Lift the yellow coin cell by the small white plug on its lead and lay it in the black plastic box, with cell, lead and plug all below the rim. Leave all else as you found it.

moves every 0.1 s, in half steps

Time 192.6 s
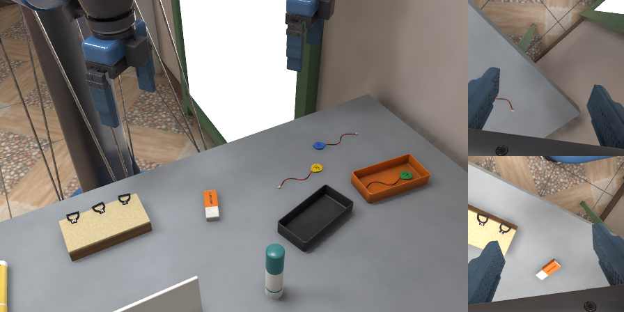C542 R454620415500600500544500590094e399585468 L530628463500600500545500590094e482584526

R500500500500500500460
R511502498500494498460
R529508495499486496460
R550514493499478494500
R567516490501468494460
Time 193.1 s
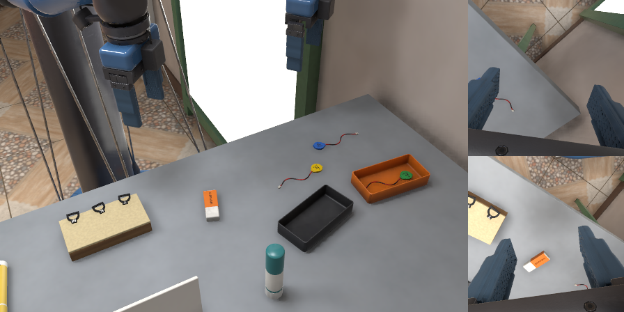C542 R462622414503600500532499595060e401586465 L530628463500600500545500590094e482584526

R576518488503464494460
R578520488501464494467
R577520490501462494500
R575520490501462492500
R578520488501464492500
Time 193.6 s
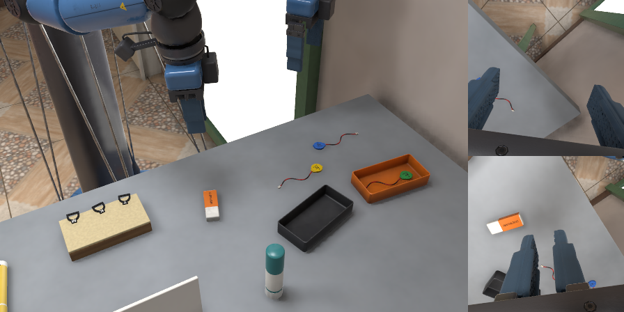C542 R483628410508600504497497600020e413588453 L530628463500600500545500590094e482584526

R578520488501464492500
R576520488501464492500
R575520490500464492500
R573526490500462492500
R569534491501462492500
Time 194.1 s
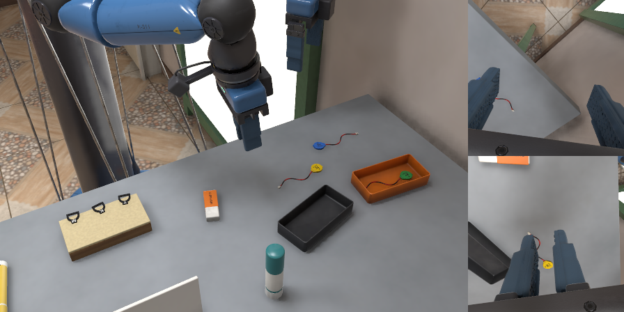C542 R504635407512599508462497592020e427588444 L530628463500600500545500590094e482584526

R563544492501464492500
R552556492501464492500
R540560493501466492500
R527556495500472492500
R517546497499480494500
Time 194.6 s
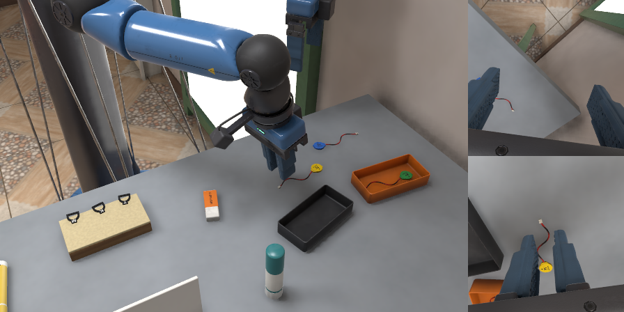C542 R516650405515598513436499577020e438585438 L530628463500600500545500590094e482584526

R508538500500488498500
R502524500
R500508500
hold
hold
hold
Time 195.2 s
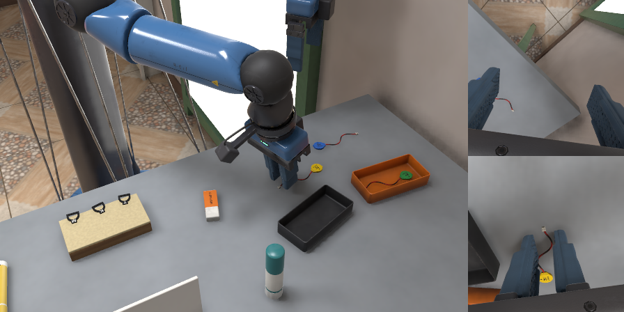C542 R516654405515598514433500574020e440585437 L530628463500600500545500590094e482584526

R498504500500496498500
R498508500500492498500
R498510500500490500500
R500510500
R500510500
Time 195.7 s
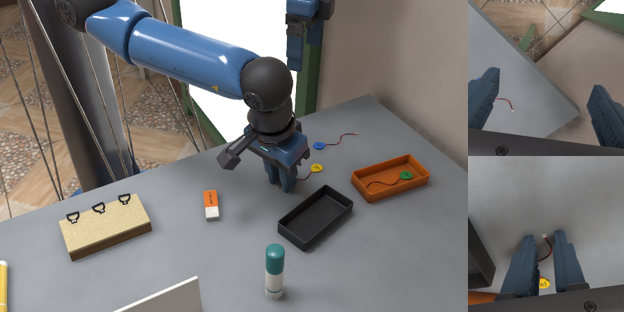C542 R516656405515598515429500570020e440585437 L530628463500600500545500590094e482584526

R500510500
R498512502
R500500500
hold
hold
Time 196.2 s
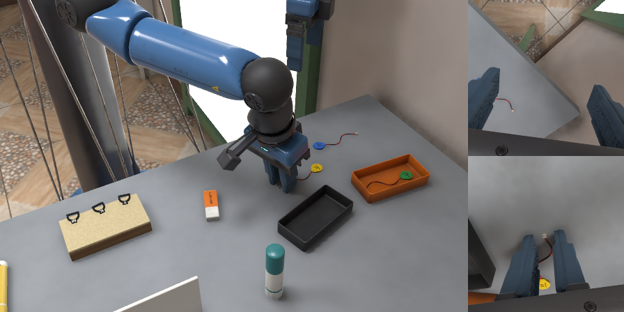C542 R516656405515598515429500570019e440585437 L530628463500600500544500590094e482584526

hold
hold
hold
R498500500500500500480
hold
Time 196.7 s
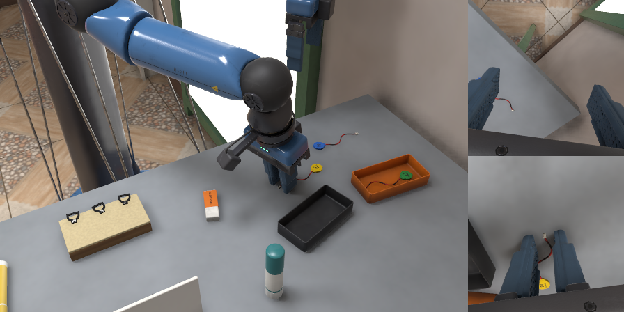C542 R516656405515598515429500570020e440585437 L530628463500600500544500590094e482584526

hold
hold
R500500502
hold
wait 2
R504492503
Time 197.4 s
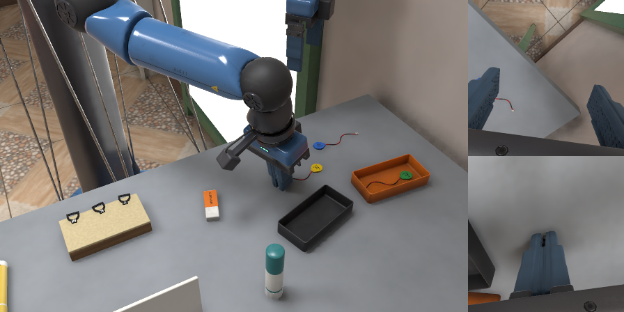C542 R516656405515598515429500570003e440585437 L530628463500600500545500590094e482584526

R507484507498500502500
R510472512
R515462517497500504500
R524446525497502504500
R531434530495502505500
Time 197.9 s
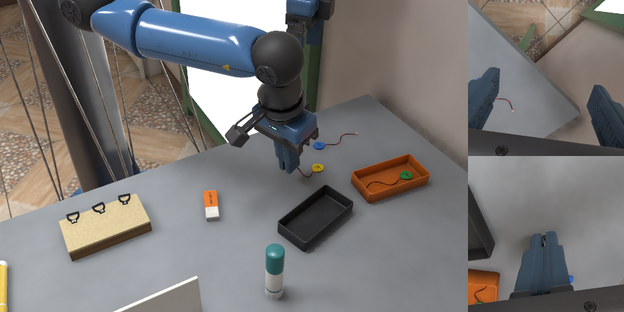C542 R519649408513598513429500571003e441585438 L530628463500600500545500590094e482584526

R533426529495502507500
R536422525495502507500
R533430510495500507500
R530442491495500507500
R529458467495502507500
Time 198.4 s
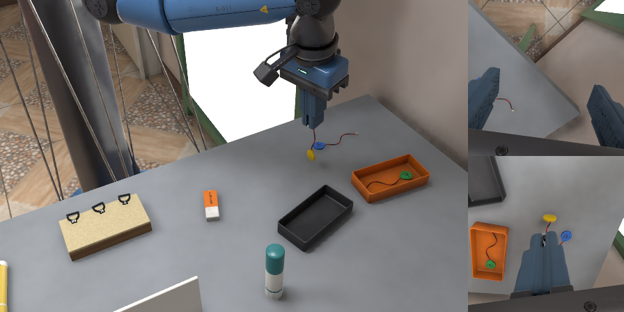C542 R529628413507600507430500572003e451581437 L530628464500600500545500590094e482584526

R526470448495502507500
R521482433493502505500
R516492428493502505500
R510498435
R508498447495500503500
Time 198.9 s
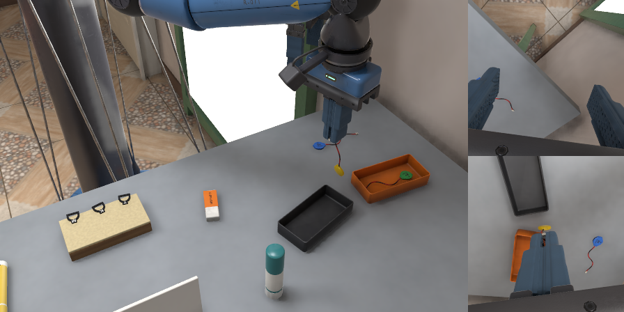C542 R534624398501600502432500573003e462574429 L530628463500600500545500590094e482584526

R507498465
R504498478
hold
hold
hold
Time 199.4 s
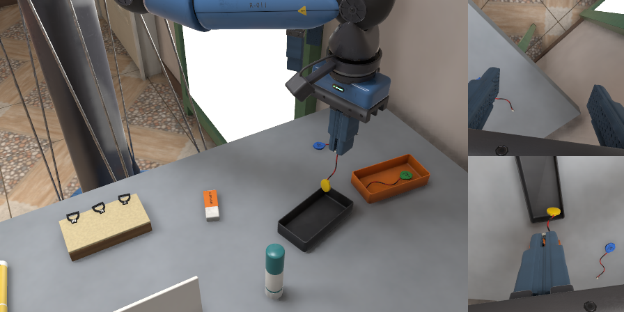C542 R535624391500600500431500573003e464572427 L530628463500600500545500590094e482584526

hold
hold
hold
hold
hold
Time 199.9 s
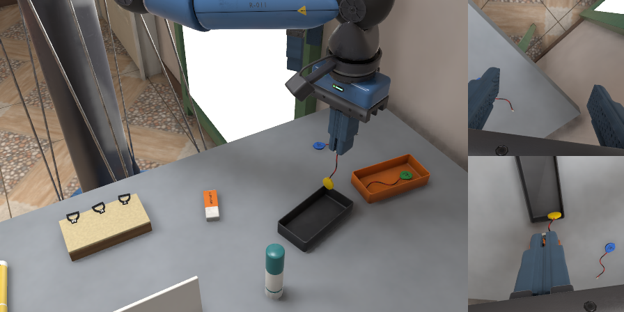C542 R535624391500600500431500573003e464572427 L530628463500600500545500590094e482584526

hold
hold
hold
hold
hold
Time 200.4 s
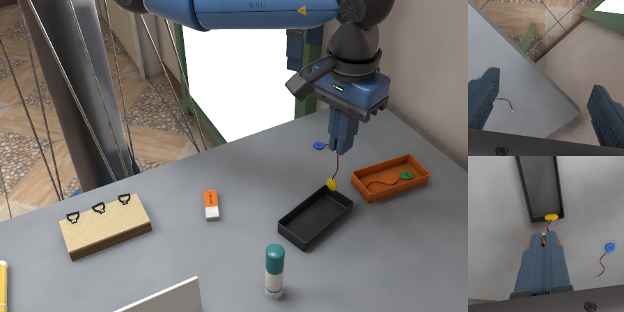C542 R535624391500600500431500573003e464572427 L530628463500600500545500590094e482584526

hold
hold
hold
hold
hold
